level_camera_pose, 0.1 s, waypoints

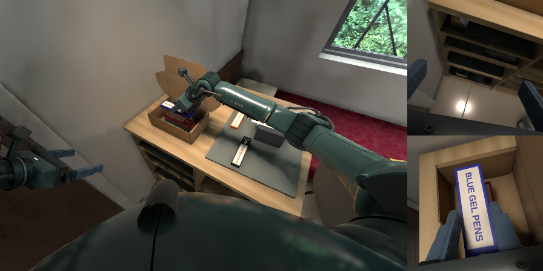R -111 418 506, -61 71 35, 50 0 86, 35. L -351 396 237, 31 71 64, 90 0 -44, 110. Base. Head -12 50. Camera 540, 0 77 64, 100 0 0
R472605376439571535550500586035 L412599309531571564590500456110 B500500500 E500500

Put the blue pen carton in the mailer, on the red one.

R471605378439571536551500586031 L412599309532570564590499456110 E501499
